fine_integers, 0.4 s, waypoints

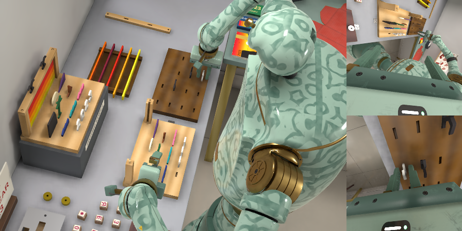R 207 -490 24, 0 0 -100, 100 -10 0, 22. L 314 140 298, -9 -76 -64, -7 -63 77, 110. Base. Camera 269 944 1628, 1 -61 -80, -99 -13 9
20667,-48955,2447,23248,21118,35,2176,31355,14022,29830,22595,-1306,-619,11000,0,0,0

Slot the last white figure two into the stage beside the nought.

20687,-48959,2414,23242,21113,27,0,31358,14038,29820,22594,-1305,-621,11000,-7,4,5
